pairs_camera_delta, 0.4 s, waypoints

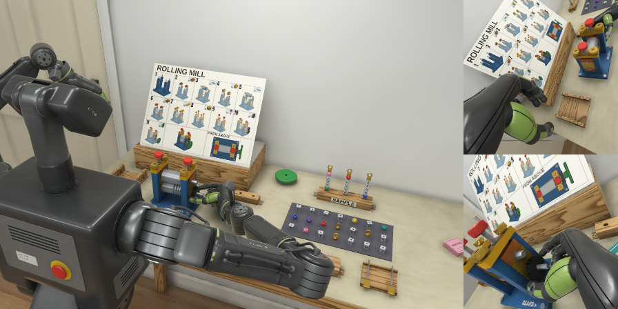R -108 123 1282, -90 2 44, 38 -47 80, 31, tips 14 15 124, 15 79 125, 6 44 67, -10 42 58, -21 40 54. L -436 -124 1276, -2 86 50, -91 20 -37, 35, tips 15 -22 124, 24 -71 125, 6 -72 125, -10 -40 66, -21 -39 59. Base. Camera 821, 2 -86 -51

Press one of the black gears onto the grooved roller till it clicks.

R: position x=+13 y=+3 z=-5 grip=+1 thumb thumb_x=+1 thumb_y=+0 thumb_z=+0 index index_x=+0 index_y=+0 index_z=+0 middle middle_x=+0 middle_y=+0 middle_z=+6 ring ring_x=+0 ring_y=-2 ring_z=+6 little little_x=+0 little_y=+0 little_z=+4 | L: position x=+0 y=+0 z=+0 rotation rx=+0.2 ry=+0.3 rz=-0.4 grip=+1 thumb thumb_x=+0 thumb_y=+0 thumb_z=+0 index index_x=+0 index_y=+0 index_z=+0 middle middle_x=+0 middle_y=+0 middle_z=+0 ring ring_x=+0 ring_y=+0 ring_z=+0 little little_x=+0 little_y=+0 little_z=+0 | base forward=+0 left=+0 turn_left=+0.0
